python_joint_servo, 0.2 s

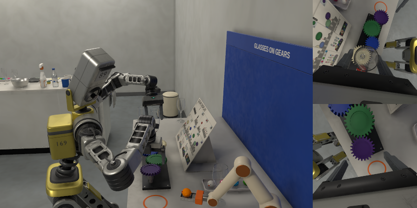R joints 86 81 -67 138 -75 88 -4, 301 -236 143, 12 23 -97, 89 -46 0, 107. L joints 115 38 -96 101 -52 71 -36, 408 39 231, -5 -50 -87, -99 12 -1, 66. Torso joints 337. Base. Camera 5 -1307 769, 28 91 -31, 95 -30 -2
right.servo_j([1.508, 1.409, -1.173, 2.414, -1.307, 1.543, -0.063])
right.gripper.move(0.107)
left.servo_j([2.014, 0.661, -1.672, 1.764, -0.903, 1.237, -0.623])
left.gripper.move(0.066)
torso.move(0.337)
base.move(0.000, 0.000, 0.000)

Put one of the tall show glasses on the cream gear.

pass
